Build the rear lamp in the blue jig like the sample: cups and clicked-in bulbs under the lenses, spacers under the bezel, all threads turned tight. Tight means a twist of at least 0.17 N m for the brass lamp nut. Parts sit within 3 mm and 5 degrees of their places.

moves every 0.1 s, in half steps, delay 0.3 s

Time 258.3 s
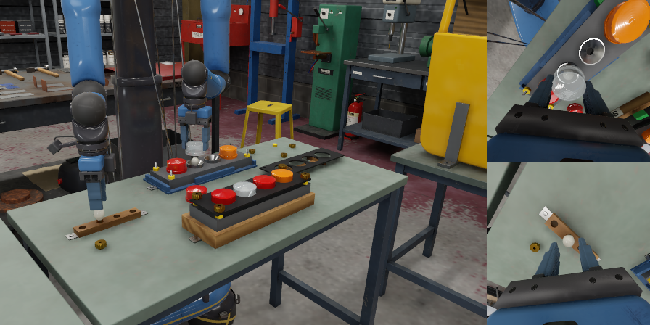C519 R418607484500600501487499599038e393558559 L467599570500600499598500479057e480560647

hold
R500510500 L498514498
R500520498 L496530497
R500522500 L498534498
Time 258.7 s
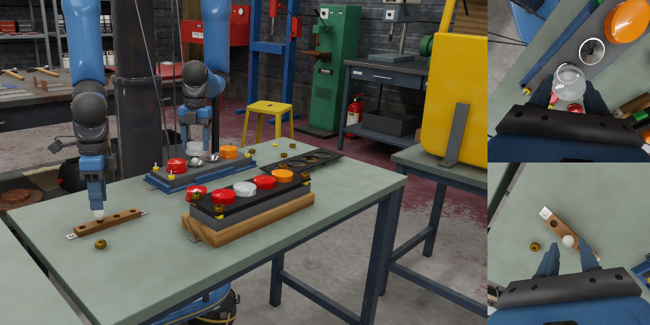C519 R418607484500600500487500599038e392558559 L467599570500600499598500479057e480560647

R500518500 L500532500
R500514500 L500522500
R500506500500500500477 L500514500
R500502500 L500514500
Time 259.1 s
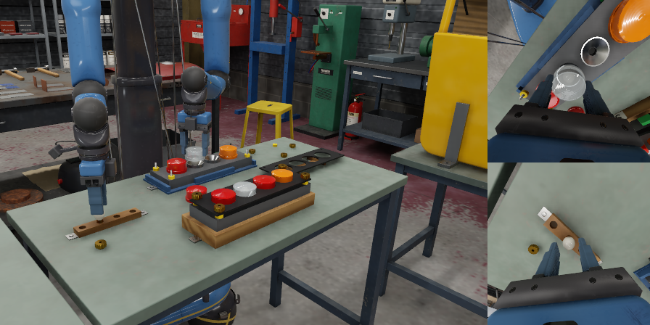C519 R418611484500600500487500599038e392558559 L467605569500600500598500479057e480560647

R500502500 L500520500
hold
L500504500
hold
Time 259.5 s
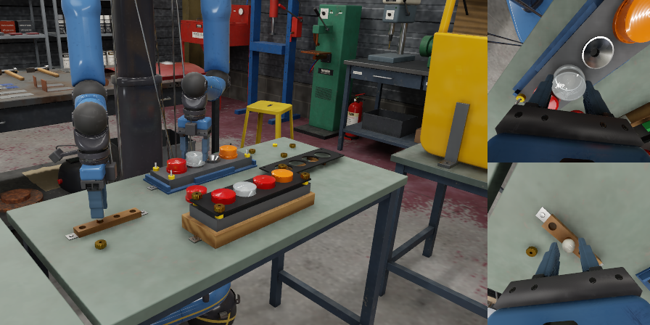C519 R418613484500600500487499599038e392558560 L467608569500600500598500479057e480560647

hold
hold
hold
R500500500500500500490 L500502502502500500511
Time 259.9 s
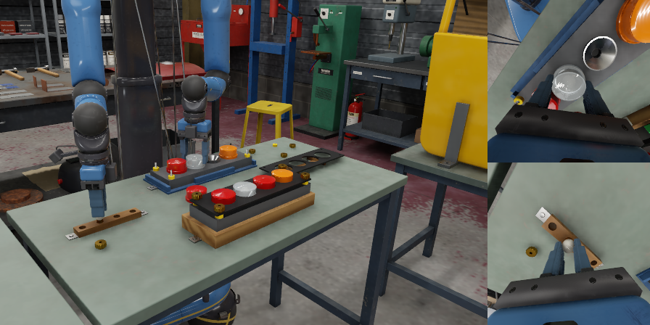C519 R418613484500600500487499599022e392558560 L467610569500600499598500479057e480560648

hold
hold
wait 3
R500492500 L500490500
R500478500 L500476500
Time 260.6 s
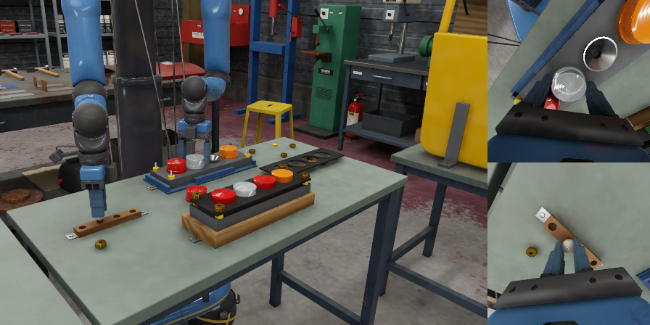C519 R418613484500600500487499599021e392558560 L467611569500600499598500479068e480560648

R502464502 L502458500
R505456505 L507444505
R509458514500502500500 L520450514500502500500
R515466527500506500500 L535468527500506500500
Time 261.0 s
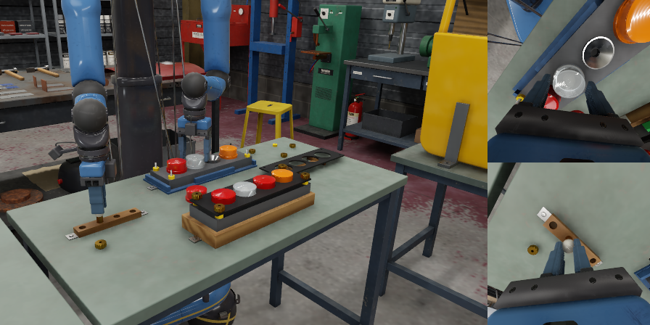C519 R418610484500600500487500599021e392558559 L467607570500600500598500479068e480560648

R521478537500508500500 L547490528500508498464
R526488542500508500500 L553510512500508498500
R524498542500508500500 L548520495500508500500
R520504533502508500500 L536520483500508500500
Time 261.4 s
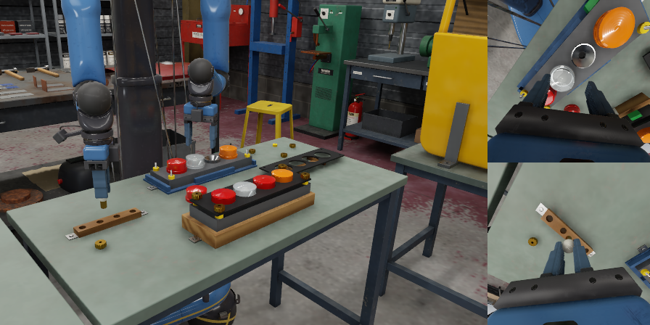C519 R420601488500600500490500599021e393559561 L473598573500600499597500476068e479559650

R512506521502508500500 L522514482500508498500
hold
R500502502500500498500
R500500502
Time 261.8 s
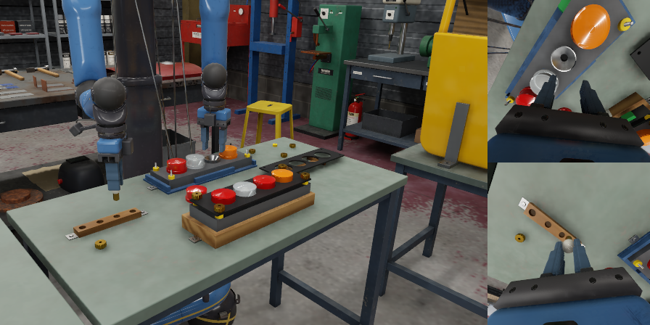C519 R425601497499600500496500600021e392560566 L482602572500600500595500470040e477559651

hold
hold
hold
B500500501
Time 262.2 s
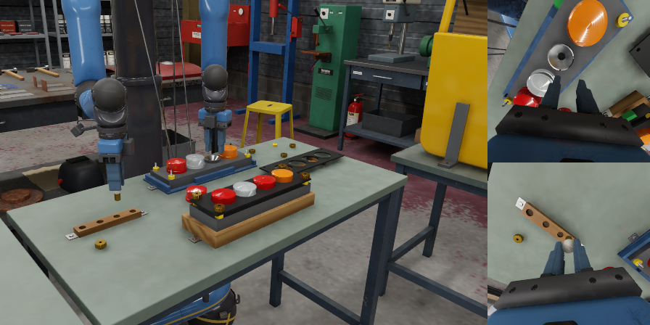C519 R426601497500600501497499600021e391560567 L482602572500600500595500469032e477559650

B497503509
B491508523
B485513539
R503494507498500502500 B480517552
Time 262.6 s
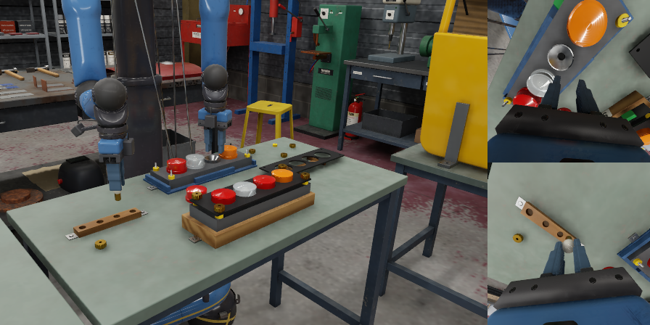C519 R426601497500600501496499600021e392560567 L483602572500600500595500469032e477559650

R502494509 B476520561
B474521566
B474520566
B476518562
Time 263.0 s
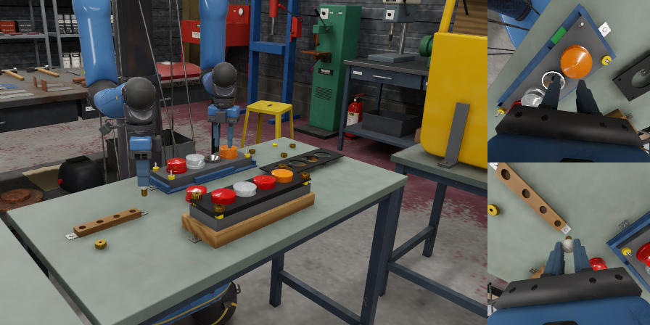C519 R444602508500600500483500599021e399560572 L490602589500600500598500482032e475559664

B480516553
B485513541
B491508527
hold
